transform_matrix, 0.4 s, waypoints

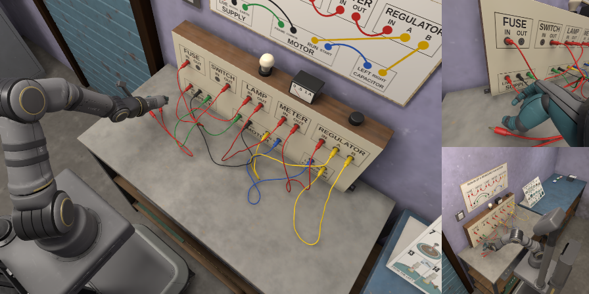R 551 164 882, 46 46 -76, 71 -71 1, 15, tips 13 20 104, 13 59 105, 5 36 62. Base. Camera 144 -451 1739, 39 32 -86, 62 -78 0
matrix: 0.533 0.707 0.465 0.551 0.538 -0.707 0.460 0.164 0.654 0.005 -0.757 0.882; gripper: 0.015; thumb: 0.013 0.020 0.104; index: 0.013 0.059 0.105; middle: 0.005 0.036 0.062
base: 0.000 0.000 0.000

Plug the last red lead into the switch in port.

matrix: 0.470 0.774 0.425 0.558 0.573 -0.634 0.520 0.182 0.671 -0.001 -0.741 0.810; index: 0.013 0.059 0.106
